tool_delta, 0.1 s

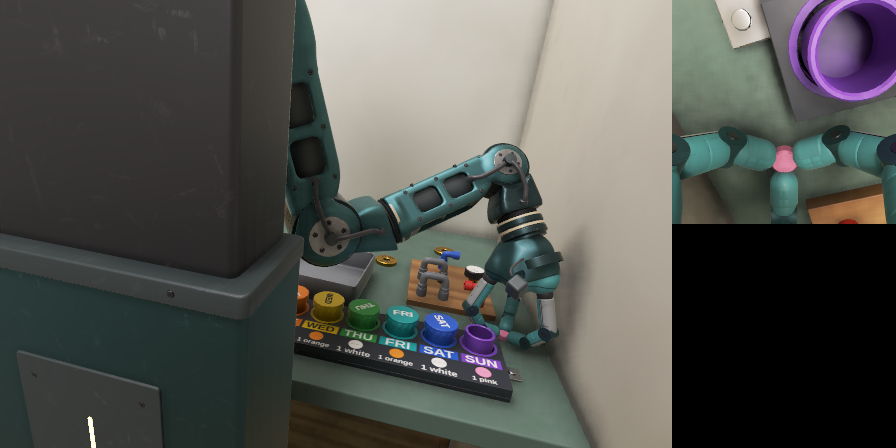R 276 316 496, 0 100 0, -51 -1 86, 14, tips 0 -15 137, 13 8 137, -13 8 137. Base. Camera 317, 3 31 95, 100 -9 0

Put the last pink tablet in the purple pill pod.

R500500495500500500486t500503497i495497496m505497496 B500500500
